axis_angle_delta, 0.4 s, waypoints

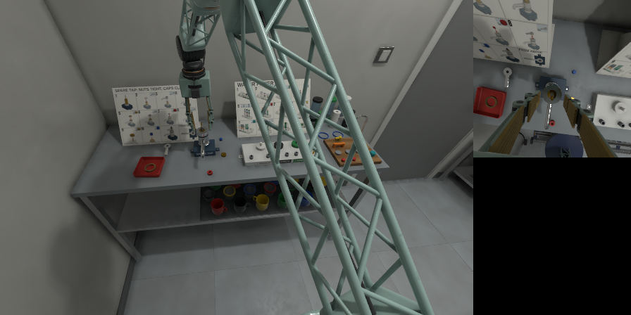R 890 282 171, 0 0 -100, 0 -100 0, 64. Camera 62 201 737, 72 -8 -69, -10 -99 0

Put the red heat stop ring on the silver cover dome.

position: -8.8 -1.3 1.6; rotation: -0.31 0.91 0.26 0.2; gripper: 4.1
